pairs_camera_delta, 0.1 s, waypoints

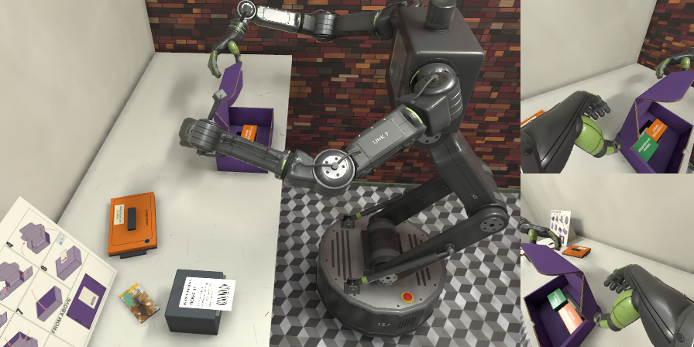R -107 -344 1440, 21 98 3, -95 22 -24, 54, tips 15 12 125, 21 81 125, 4 81 125, -12 82 122, -27 84 110. L -146 -109 1190, 33 13 94, 88 33 -35, 54, tips 15 -12 125, 21 -81 125, 4 -82 125, -13 -82 121, -28 -84 109. Base. Camera 1711, -2 -73 -68

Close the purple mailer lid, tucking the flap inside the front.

R: position x=+0 y=+41 z=-44 rotation rx=+1.3 ry=-2.8 rz=-2.0 grip=+1 thumb thumb_x=+0 thumb_y=+1 thumb_z=+0 index index_x=+0 index_y=+1 index_z=+0 middle middle_x=+0 middle_y=+0 middle_z=+0 ring ring_x=+0 ring_y=+1 ring_z=+0 little little_x=+0 little_y=+0 little_z=+0 | L: position x=+20 y=-41 z=+44 rotation rx=-1.7 ry=+1.9 rz=+3.2 thumb thumb_x=+0 thumb_y=+0 thumb_z=+0 index index_x=+0 index_y=+0 index_z=+0 middle middle_x=+0 middle_y=+0 middle_z=+0 ring ring_x=+0 ring_y=+0 ring_z=+0 little little_x=+0 little_y=+0 little_z=+0 | base forward=+1 left=-1 turn_left=+0.0
